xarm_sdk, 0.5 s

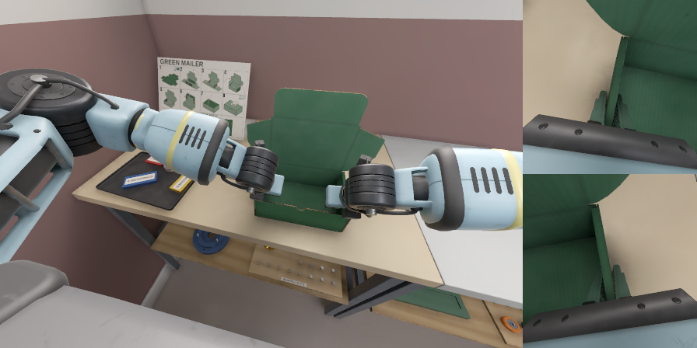R 532 -145 25, 48 -8 -87, 1 -100 10, 14. L 537 88 31, 50 7 -86, -1 -100 -8, 14. Base. Head 12 45. Camera 200 18 438, 69 15 -71, 21 -98 0
right.set_servo_cartesian([532.4, -144.7, 25.2, 173.6, -28.5, 3.8])
right.set_gripper_position(112)
left.set_servo_cartesian([537.0, 87.8, 30.8, -174.6, -29.8, -3.3])
left.set_gripper_position(109)
base.move(0.0, 0.0, 0.0)
head.move(11.9, 45.0)

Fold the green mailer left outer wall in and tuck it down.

right.set_servo_cartesian([534.3, -146.8, 15.1, 172.2, -30.0, 4.3])
right.set_gripper_position(95)
left.set_servo_cartesian([538.5, 85.4, 10.6, -173.0, -29.8, -3.7])
left.set_gripper_position(99)
base.move(0.0, -0.1, 0.0)
